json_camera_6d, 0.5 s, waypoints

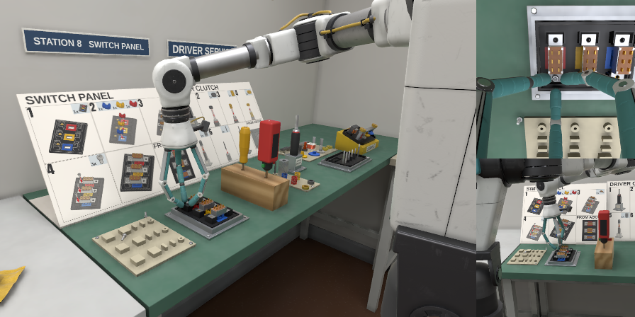R -128 103 778, 3 93 37, 31 34 -88, 14, tips 0 -14 199, 12 7 199, -11 6 199. Camera 377, 4 -95 -30
{"arm": {"position": [-0.128, 0.103, 0.778], "rotation": [0.949, -0.147, 0.280, 0.315, 0.344, -0.885], "gripper": 0.014, "thumb": [0.000, -0.014, 0.199], "index": [0.012, 0.007, 0.199], "middle": [-0.011, 0.006, 0.199]}}

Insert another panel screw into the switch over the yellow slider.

{"arm": {"position": [-0.129, 0.084, 0.770], "rotation": [0.947, -0.146, 0.286, 0.319, 0.340, -0.884], "gripper": 0.015, "thumb": [0.000, -0.013, 0.199], "index": [0.011, 0.007, 0.199], "middle": [-0.011, 0.006, 0.199]}}
